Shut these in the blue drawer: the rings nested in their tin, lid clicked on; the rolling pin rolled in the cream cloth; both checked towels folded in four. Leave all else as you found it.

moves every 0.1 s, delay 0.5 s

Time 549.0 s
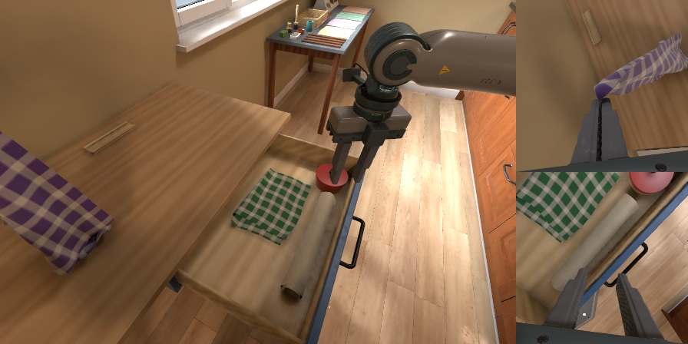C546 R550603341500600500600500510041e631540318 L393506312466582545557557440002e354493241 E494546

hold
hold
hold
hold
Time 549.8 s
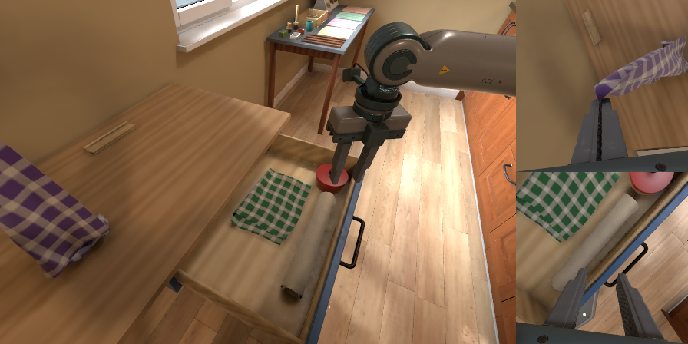C546 R550603341500600500600500510041e631540318 L393506312466582545557557440002e354493241 E494546

L504499503 B500500505
L505499504501502500500 B500500506
L506499505 B500500507
L508499506501502500500 B500500508
L509499507500503500500 B500500509
L510499509500503500500 B500500510
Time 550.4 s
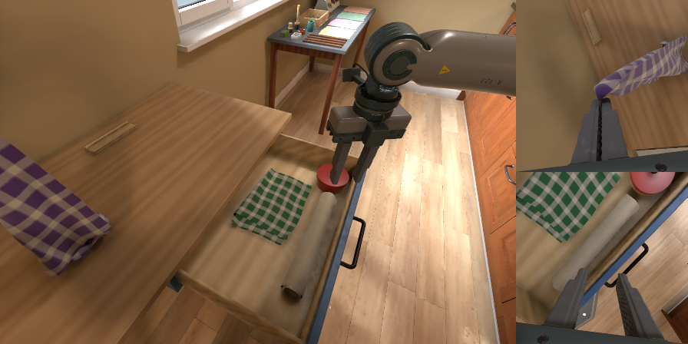C546 R550603341500600500600500510041e631540318 L394506312466582545557557440002e354492242 E494546

L510499510500503500500 B500500511
L511499511500503500500 B500500512
L513499511501504500500 B500500513
L514499512501504500500 B500500515
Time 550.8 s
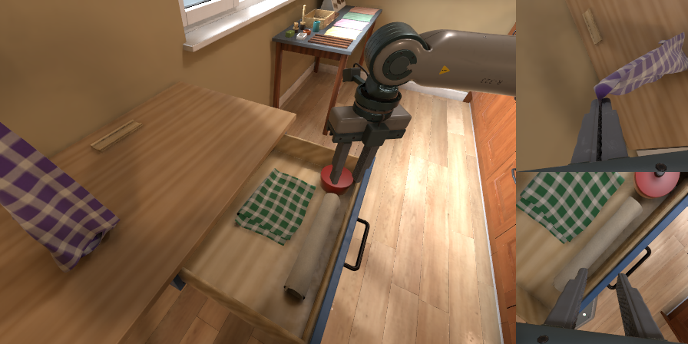C546 R550603341500600500600500510041e631540319 L396506314467582547555557439002e355491243 E494546

L515499513501504500500 B500500516
L516499513500504500500 B500500516
L517499514500505500500e510491511 B500500516
L518499515500505500500 B500500518
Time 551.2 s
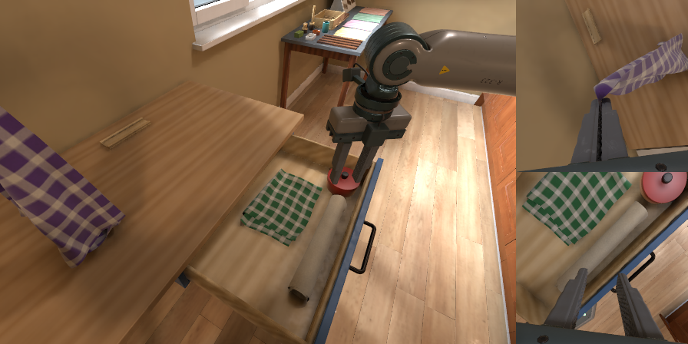C546 R550603341500600500600500510041e631540319 L399506318468582547553557437002e357490246 E494546

L519499515501505500500 B500500519
L520499516501505500500 B500500519
L521499516501506500500 B500500520
L522499517500506500500 B500500521
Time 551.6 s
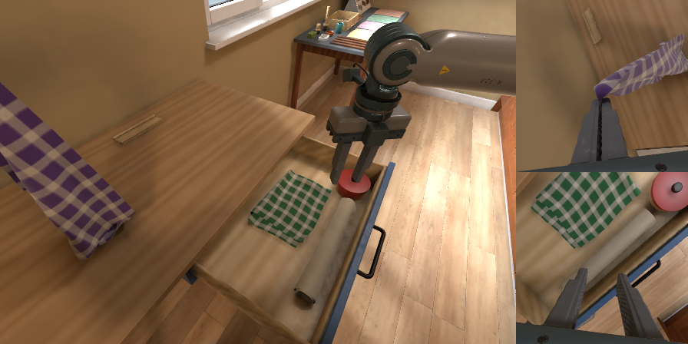C546 R550603341500600500600500510041e631540318 L403506322470582549550557435002e358488249 E494546

L523499517500506500500 B500500521
L524499517500506499500 B500500522
L525499516501506499500e514492515 B500500523
L526499516501506499500e514492514 B500500523
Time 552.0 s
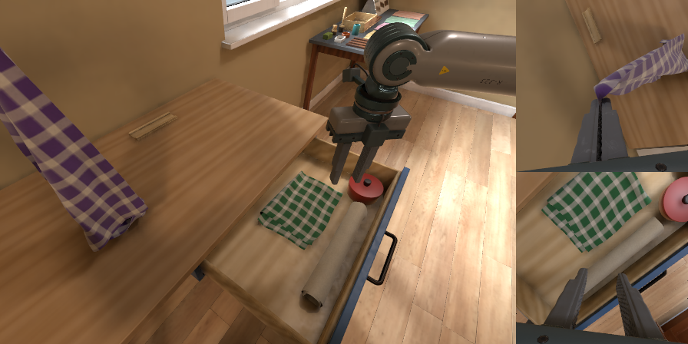C546 R550603341500600500600500510041e631540318 L409507327472582550547557433002e362486252 E494546

R500499499 L526499516501507500500 B500500523
L527499516501507500500 B500500524
L528499516500507500500 B500500524
L529499516500507500500 B500500524
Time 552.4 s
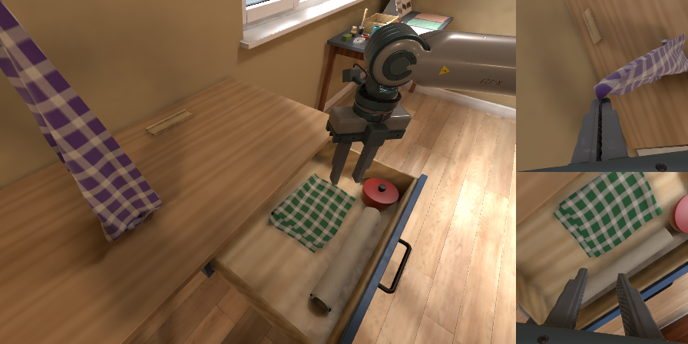C546 R550603341500600500600500510041e630540319 L417507334476582552541557429002e366483258 E494546

L530499516500507500500 B500500525
L530499515501507500500 B500500525
L530499514501507499500e518494516 B500500525
L531499514501507499500 B500500525
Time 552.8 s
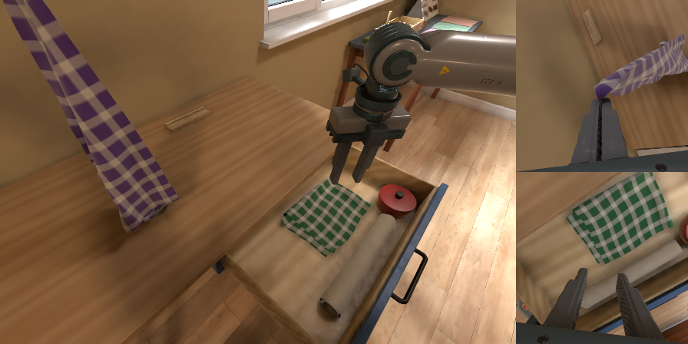C546 R550603341500600500600500510041e631540318 L425506339480582554537557427002e370481262 E494546

L531499513500507499500 B500500526
L532499513500507500500 B500500525
L531499512500507500500 B500500525
L532499512501507500500 B500500525
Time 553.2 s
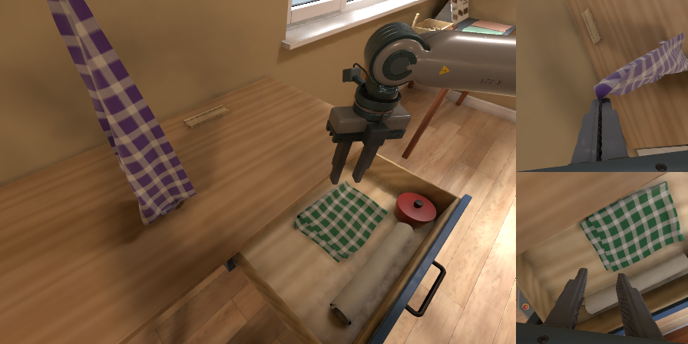C546 R550603341500600500600500510041e631540318 L434506344484582555531557424002e375479268 E494546

L532499511501507500500 B500500525
L531499510501507499500e519496515 B500500525
L531499509500507499500e520496514 B500500524
L531499508500507499500 B500500524
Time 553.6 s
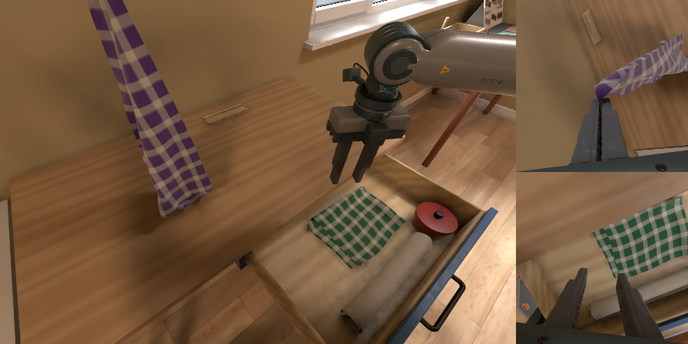C546 R550603341500600500600500510041e630540319 L446506349489582556525557421002e382476273 E494546

L531500508500507500500 B500500524
L531499507501507500500 B500500523
L530499507501506500500 B500500522
L529499505501506500500 B500500522
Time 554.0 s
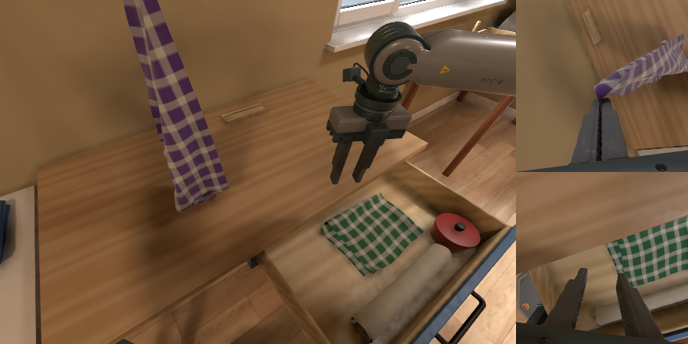C546 R550603341500600500600500510041e631540318 L455506353492582557519557420002e387475278 E494546

L528499505501506499500 B500500522
L528499504500506499500 B500500521
L527499504500506499500 B500500520
L527499503500505500500 B500500520
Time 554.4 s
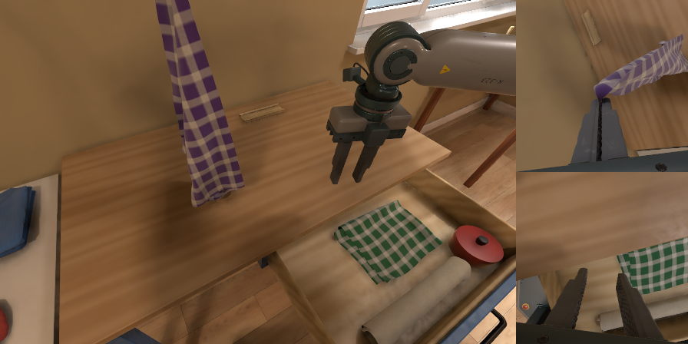C546 R550603341500600500600500510041e630540319 L466506356498582557512557419002e394474282 E494546

L525499503501505500500e518497509 B500500519
L524499502501505500500e517497508 B500500518
L523499501500505500500e516499508 B500500517
L522499501500505499500e515500509 B500500517
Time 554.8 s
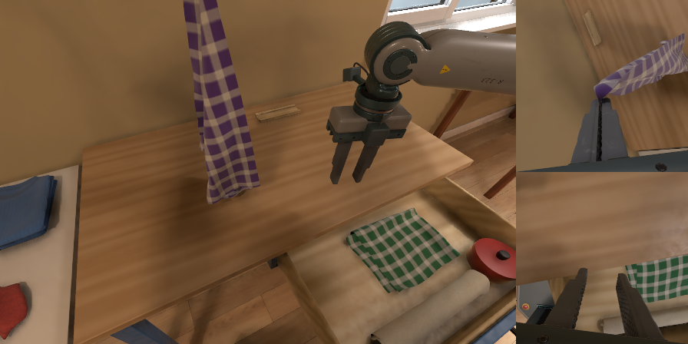C546 R550603341500600500600500510041e630540319 L476506358502582557507557418002e400474286 E494546

L521500501500504499500 B500500516
L519499501501504499500 B500500515
L518499500501504500500 B500500513
L517498499500504500500 B500500512
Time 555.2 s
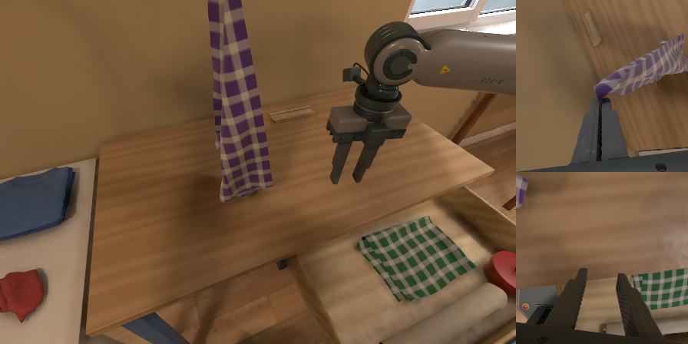C546 R550603341500600500600500510041e631540318 L483506359504582557503557418002e405473288 E494546

L516499499500503500500 B500500512
L514499499500503500500 B500500511
L512499499500503500500 B500500510
L510499499 B500500508
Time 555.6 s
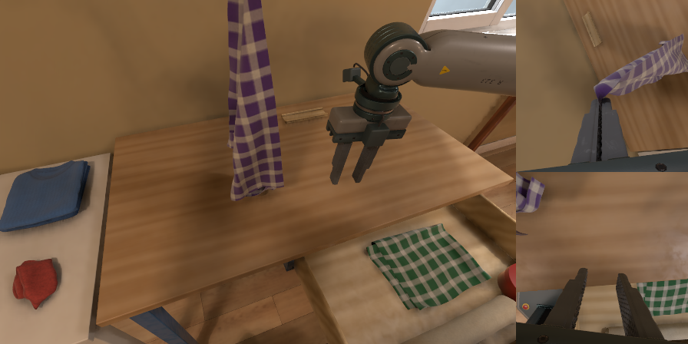C546 R550603341500600500600500510041e631540318 L490507360507582557499557418002e409473290 E494546

L509499499500502499500 B500500507
L508499499501502500500 B500500506
L507499499 B500500506
L505499498 B500500504
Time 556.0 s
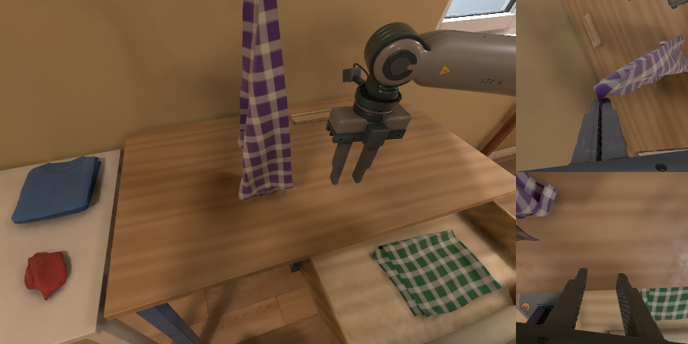C546 R550603341500600500600500510041e631540318 L496507360509582556495557418002e413473292 E494546

L504499498500501499500 B500500503
hold
hold
hold
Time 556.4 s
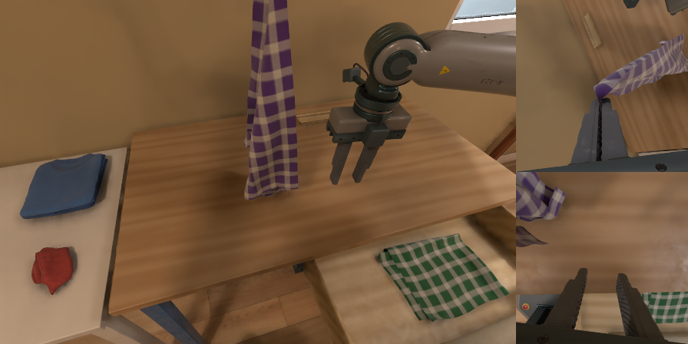C546 R550603341500600500600500510041e631540318 L500506361511582556493557418002e416473293 E494546

hold
hold
hold
hold
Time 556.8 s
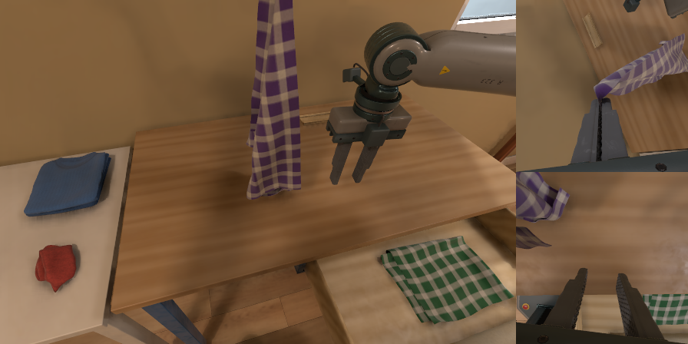C546 R550603341500600500600500510041e631540318 L501507361512582556492557418002e416473294 E494546

E500490
E500470
E500449
E500442
E500457
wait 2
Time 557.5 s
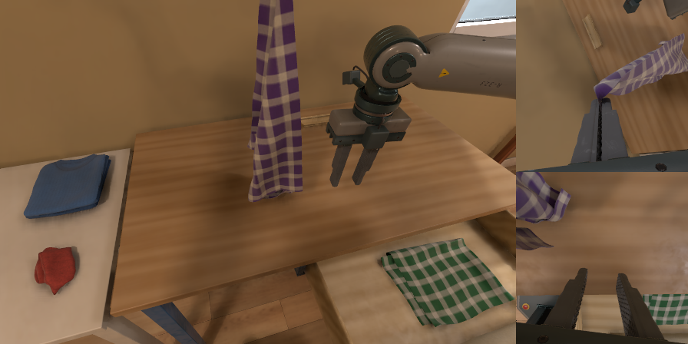C544 R550604340500600500600500510041e631541317 L501507360512582556492557418002e416474293 E494544

hold
hold
hold
hold
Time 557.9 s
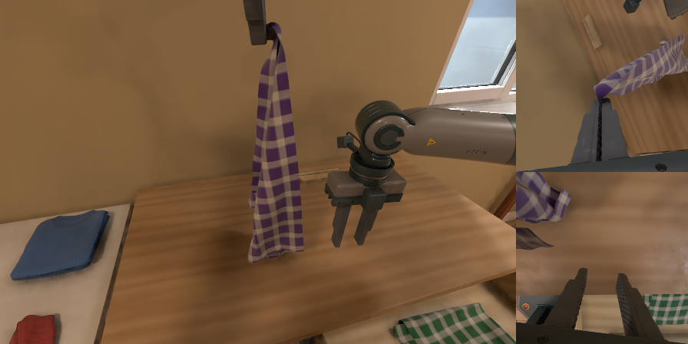C532 R550608339500600500600500510041e631545316 L502511359512582556492557418002e416478292 E494532

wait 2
R499498500501499501500 L498498498
R499498500501498502500
R498497501502498502500 L498497498
R498497501502497503500 L498496498500499501500
R498496502503497503500 L497495498
R498496503503496504500 L497495498
R498495504504495505500 L497494498500499499500
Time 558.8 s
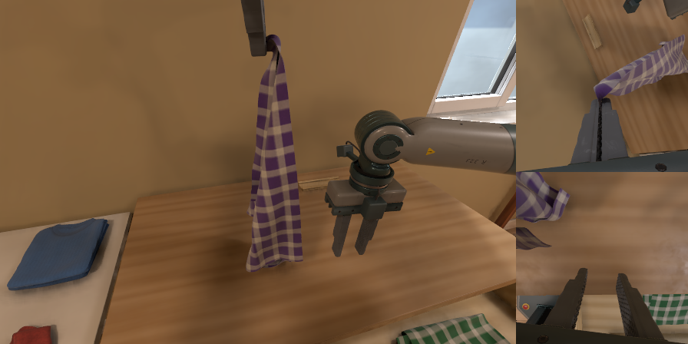C532 R550608339499600500599501510041e632545315 L501512359512582556492557418002e416478292 E494532

R497495505504495506500 L497493498500498499500
R497494505505494507500 L496493498500496498500
R497493505505494507500 L496492498500494497500
R497493505505493508500 L496492498500493496500
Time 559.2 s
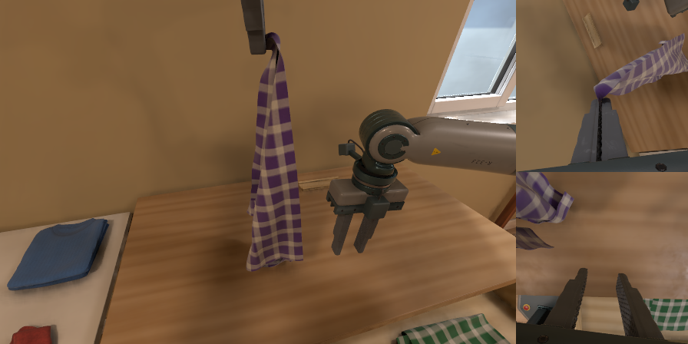C532 R549607340496600503599504513041e633546314 L501511359511582556492557418002e417478292 E494532

R497493506506492508500 L496491498500491495500
R496493506506492509500 L495491498499490493500
R496492507507492509500 L495491498499489492500
R496491507507492509500 L495491498499487491500
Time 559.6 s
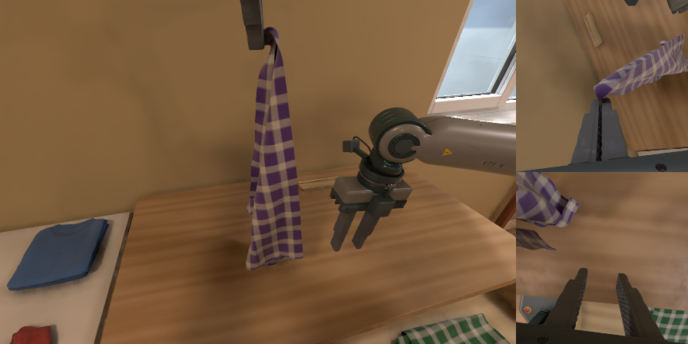C532 R549606342489599507598510520041e637547310 L500509359510582556495557418002e417477291 E494532

R496491507507491509500 L495491498499486491500
R496491506506491509500 L495490498498484490500
R496491506506491510500 L495490498498483489500
R495491507507492510500 L495490498498482489500
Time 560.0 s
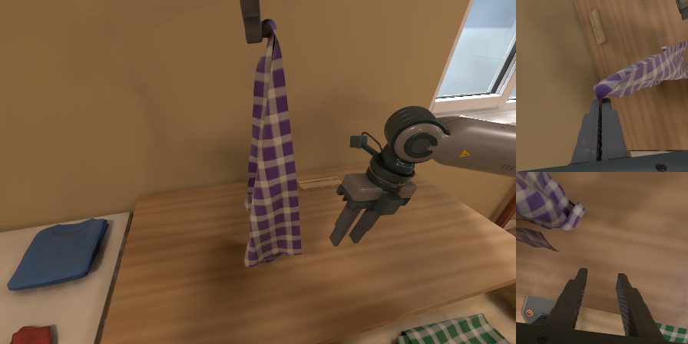C532 R548604344481597511595516528041e640549307 L500507358510582557505556418002e417476290 E494532

R495491506507492510500 L495491497499482488500
R495491506507492509500 L495491497499482488500
R495490506507491509500 L495490497499482488500
R494490506507491509500 L494490498498481488500
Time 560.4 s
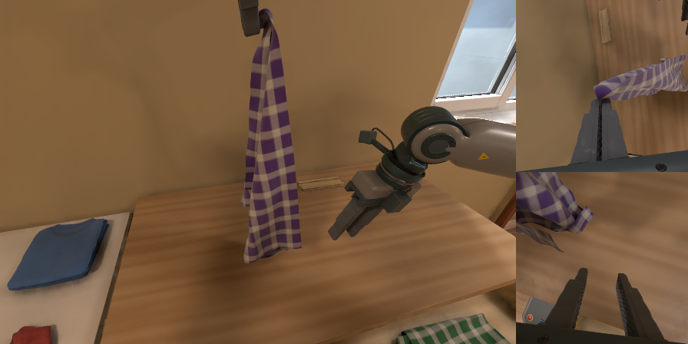C532 R547601347468593516589524539041e645552301 L498504358509582556526553419002e418475288 E494532

R494491505506491510500 L494490498498481488500e504494493
R494490505506492510500 L495491498498481488500e504494492
R494490505506492510500 L495491497499482488500
R493490505507492509500 L494491497499482488500
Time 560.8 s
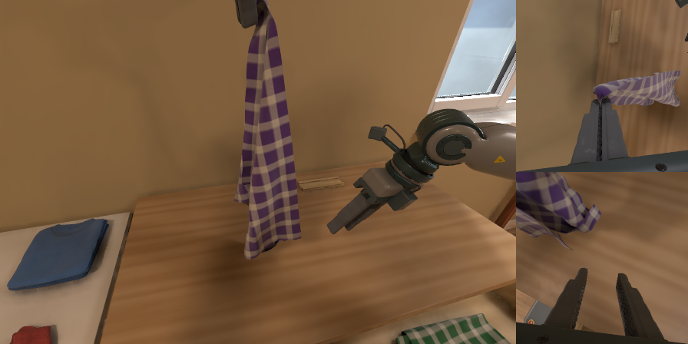C532 R546599349457588519582529549041e649554296 L497501358509582557548546426002e418473286 E494532

R493490504507491509500 L493491497499482488500
R493490504507491509500 L493491498499482488500
R493490504507491510500 L493492498499481488500
R492490504507492510500 L494492497499481488500
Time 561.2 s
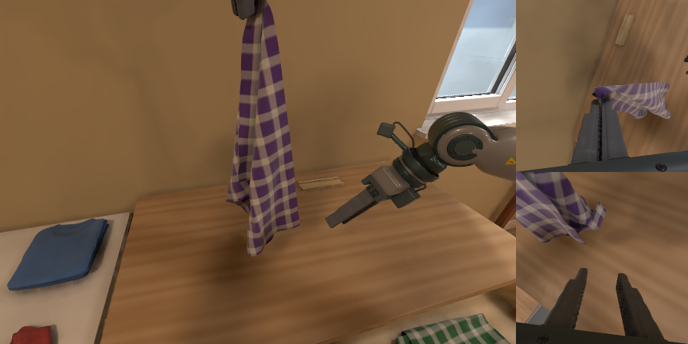C532 R544596351446581520573534559041e651557292 L496498358508582556568537437002e419471283 E494532

R492490504507492510500 L494491497499481488500
R492490503506492509500 L493491496499482488500
R492490503506491509500 L492492497499482488500
R492491502506491509500 L492492497499482488500
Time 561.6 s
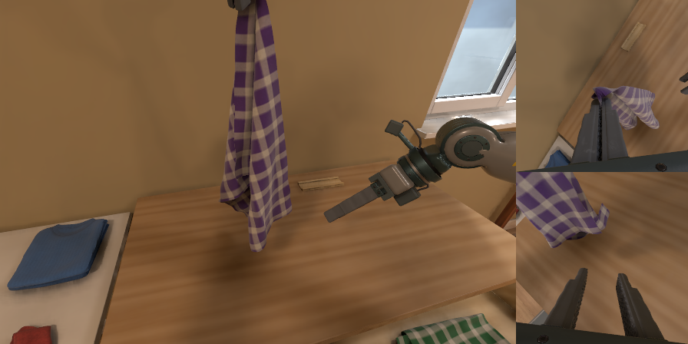C532 R542593353436574520563536569041e653559290 L494496358507582557584526452002e419470281 E494532

R491490502507491510500 L492492497499481488500
R492490502507492510500 L493492497499481488500
R491490502507492510500 L493493496499481488500
R491490502507492509500 L492493497499482488500
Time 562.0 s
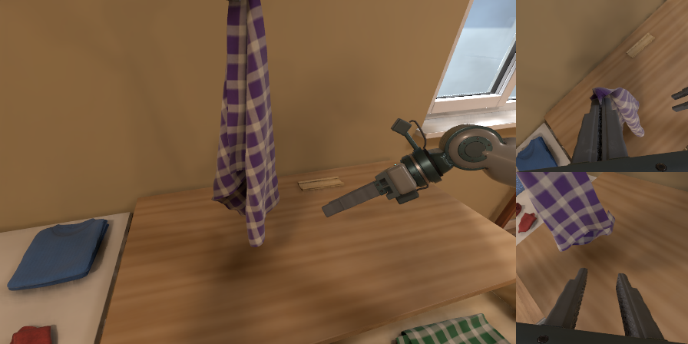C532 R540590355426565519552537577041e653561288 L492493357506582557595513471002e419468279 E494532

R491490502507492509500 L491493497499482488500
R491491501506491509500 L491493497499482488500
R491491501506491510500e496508505 L491493496500481488500e503495491
R491491500506491510500e496509506 L492493496500481488500e503495491
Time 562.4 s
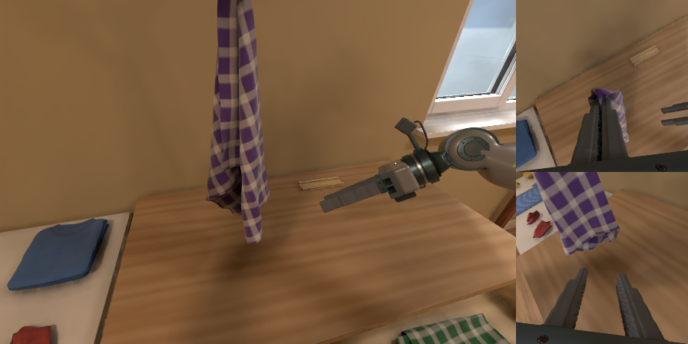C532 R538588355419557516542536583041e654563288 L490491357506582557599501489002e419467277 E494532

R491490500507492510500 L492493496500481488500e502496492
R491490500507492509500 L492493496499482488500e502496493
R491490501507492509500 L491494497499482488500e501497494
R491491501506491509500 L490494497499482488500
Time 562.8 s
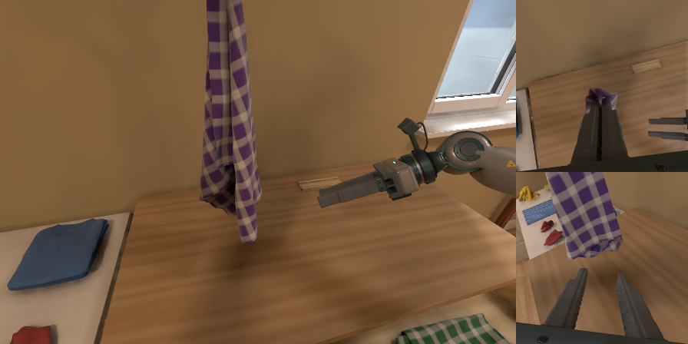C532 R535585357412546511529533590041e653567289 L488489356505582557598486512002e419466274 E494532

R491491500506491510500 L490494497500482488500
R491491500506491510500 L491494496500482488500
R492490500507492510500 L491494496500481488500
R492490499507492509500 L491494496500481488500
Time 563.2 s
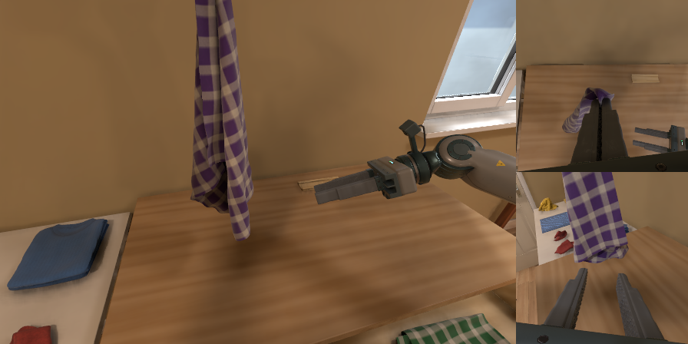C532 R532582357407536506516528594041e651570291 L485487356504582557591473532002e419464271 E494532

R492490500507492509500 L491494496500481488500e499500499
R492491499506491509500 L491494496500482488500e496502504
R492491500506491509500 L491495496499482488500
R493492499506492509500 L491495497499482488500
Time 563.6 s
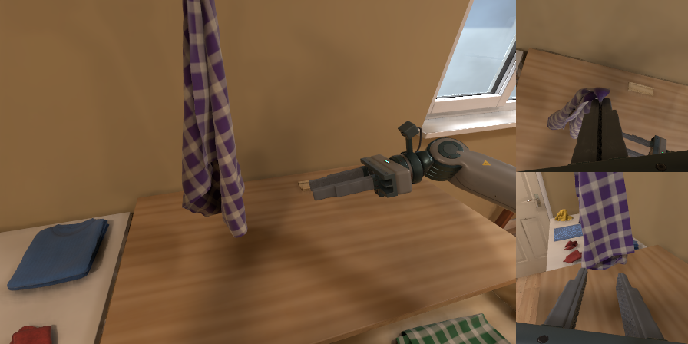C532 R530580358404527499506524597041e649574294 L483486355503582557580464547002e418463268 E494532

R493492499506493508500 L492495497499483489500
R494493499505494508500 L493495496500484490500e498501502
R494492499505494507500 L494496496500486491500e496504506
R495494500504494506500 L493497497500487492500e496504506
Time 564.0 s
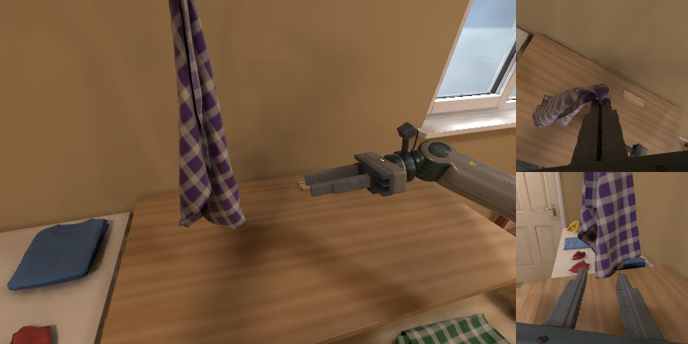C532 R528577358402517492494516599041e646579298 L481484354502582558563454563002e417463267 E494532

R495495499504495505500 L493497498500488492500
R496495499503496504500 L494497498500490493500
R496496498503496504500 L496497497500491494500
R497496498502497503500 L497497497500493496500
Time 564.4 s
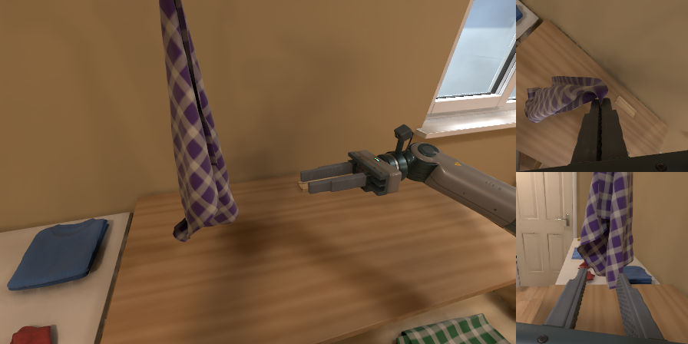C532 R526575358402509484485509598041e642583301 L479483354502582557543448574002e417463266 E494532

R497497499502498503500 L497497497500494497500
L497498498500496498500
R498498499501499501500 L497498498501497498500
hold
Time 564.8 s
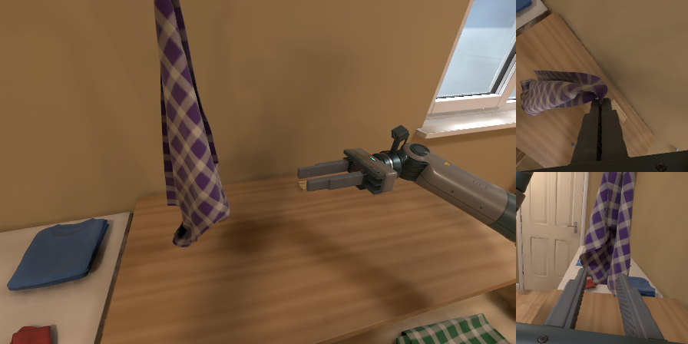C532 R525573358403503478478503597041e639587305 L477482353501582557526445579002e415464267 E494532

hold
hold
hold
hold
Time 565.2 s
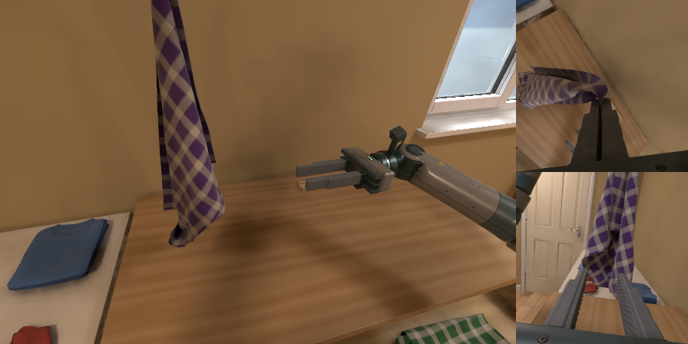C532 R524572358403500476476500597041e637588306 L476482353500582557519444581002e416463266 E494532

hold
L498500498
L496500498
hold
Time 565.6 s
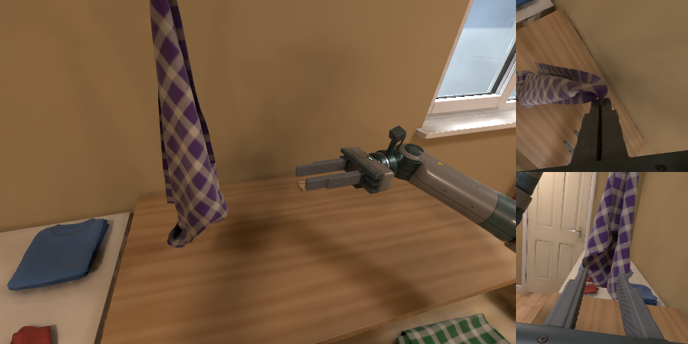C532 R524572358403500475475500597041e637588306 L476481353501582558518443580002e415463266 E494532

hold
hold
hold
hold
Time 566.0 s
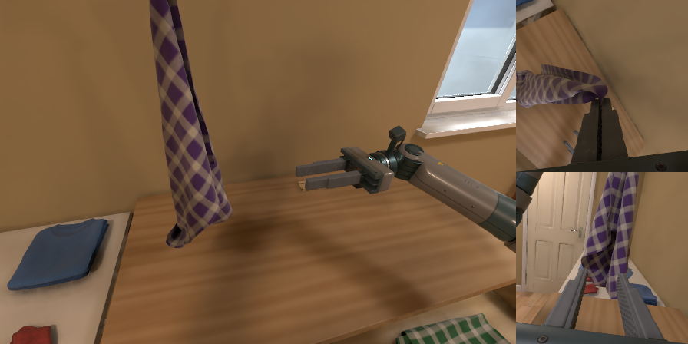C532 R524572358403500475475500597041e637588306 L476482353501582558518443580002e415463266 E494532

hold
hold
hold
hold
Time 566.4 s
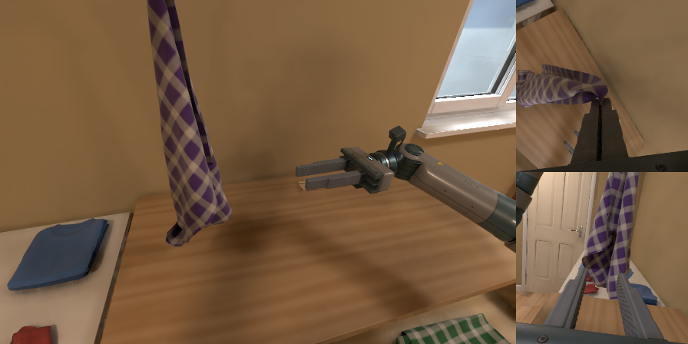C532 R524572358403500475475500597041e637588306 L475482353501582558518443580002e415463266 E494532

hold
hold
hold
hold
